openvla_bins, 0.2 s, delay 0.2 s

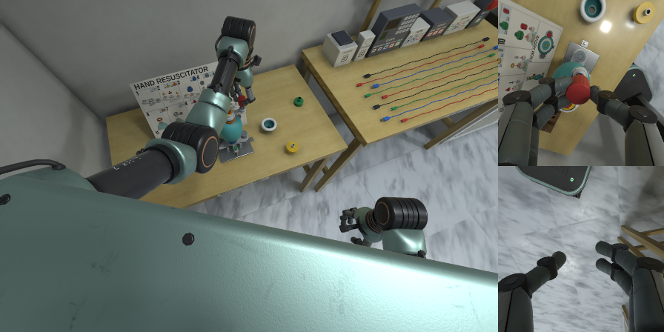R 312 198 666, 0 42 91, -21 -89 41, 35, tips 0 -27 146, 12 25 147, -12 26 147. L -24 -231 756, 0 41 91, 68 67 -30, 17, tips 0 16 144, 12 -19 146, -12 -17 146. Base. Camera 1605, 0 -42 -91

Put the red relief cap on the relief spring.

128 128 128 128 128 128 70 128 128 128 128 128 128 128 128 128 128 130 133 128 128 128 4 128 128 128 128 128 128 128 128 128 128 128 128
